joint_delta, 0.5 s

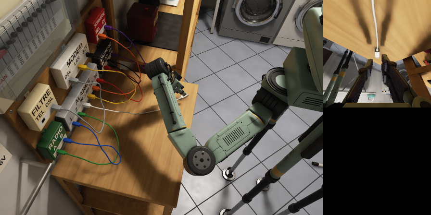R joints -55 77 74 116 -119 -99 68, 567 -96 61, -41 -41 -82, 71 -70 -1, 23. Torso joints 599. Base. Camera 540 638 873, 9 -60 -79, -97 -22 6

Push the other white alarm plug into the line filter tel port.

R493487511511518511499500
